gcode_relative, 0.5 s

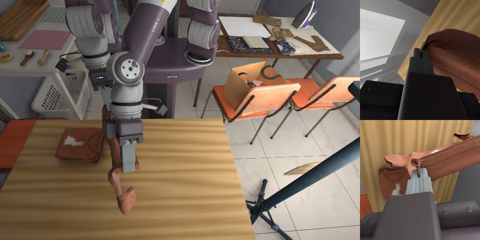R 362 -127 1106, 26 10 -96, 93 23 28, 3. L 561 -58 1107, 58 -3 -81, -77 -35 -54, 3. Base. Camera 759 20 1528, -62 11 -78, 7 99 8

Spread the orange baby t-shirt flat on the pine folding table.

T1 G91 G1 X-3.8 Y14.5 Z-35.6 A-0.4 B2.3 C0.0 S2.1
T2 G91 G1 X-4.2 Y14.9 Z-35.5 A-2.0 B2.0 C-0.5 S0.5
